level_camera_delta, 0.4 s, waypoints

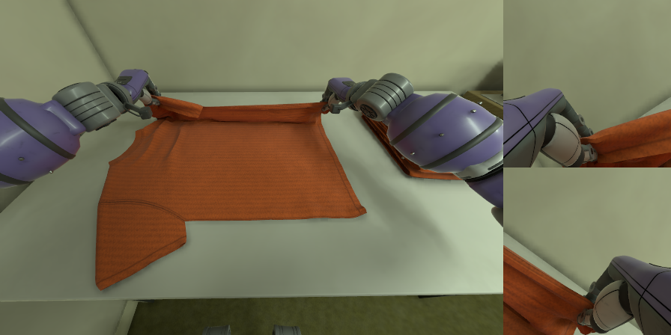R 239 281 516, -3 87 49, -7 -49 87, 0, tips 15 41 124, 22 50 126, 5 49 126, -12 47 122. L -286 242 491, -1 77 64, 1 64 -77, 0, tips 13 -37 125, 21 -49 125, 3 -48 126, -13 -47 121. Base. Head 0 49. Camera 1164, 0 75 66, 100 0 0

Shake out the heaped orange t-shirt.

R500516476503499500500t506540477i496475487m501486493 L499531458501500500500t508459477i496524487m502513492 E500499
